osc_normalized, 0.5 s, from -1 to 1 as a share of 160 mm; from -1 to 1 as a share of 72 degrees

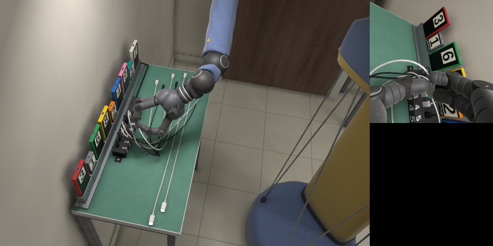R 710 -371 943, 85 -6 -52, 39 -58 71, 3, tips 0 -16 160, 15 4 160, -15 14 160. Base. Camera 896 324 1889, -28 -54 -79, -91 41 4

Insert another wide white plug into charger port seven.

[-0.190, -0.451, -0.074, 0.394, -0.182, -0.290, 1.00, 0.000, 0.000, 0.000, 0.000, 0.000, 0.000, 0.000, 0.000, 0.000, 0.000, 0.000, 0.000]
